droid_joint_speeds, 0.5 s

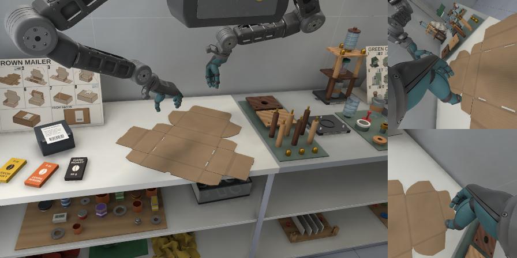R joints 29 49 -89 129 11 -79 86, 244 -113 179, -31 0 -95, 95 3 -31, 36, tips 15 21 124, 21 72 125, 4 72 125, -12 73 122. L joints -29 64 -49 130 9 -17 -25, 141 132 164, 32 -8 -94, -1 100 -9, 60, tips 15 -10 125, 21 -84 125, 4 -85 125, -12 -85 122. Torso joints 608. Base. Camera -872 456 762, 77 -33 -55, -37 -93 5

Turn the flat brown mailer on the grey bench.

[-0.33, 0.03, -0.28, 0.00, -0.41, 0.04, 0.19, 0.62, 0.000, 0.000, 0.000, 0.000, 0.000, 0.000, 0.000, 0.000, 0.000, 0.000, 0.000, 0.000, -0.08, 0.34, 0.04, -0.30, 0.13, 0.69, 0.14, 0.37, 0.000, 0.000, 0.000, 0.000, 0.000, 0.000, 0.000, 0.000, 0.000, 0.000, 0.000, 0.000, 0.000, 0.000, 0.000, 0.000]
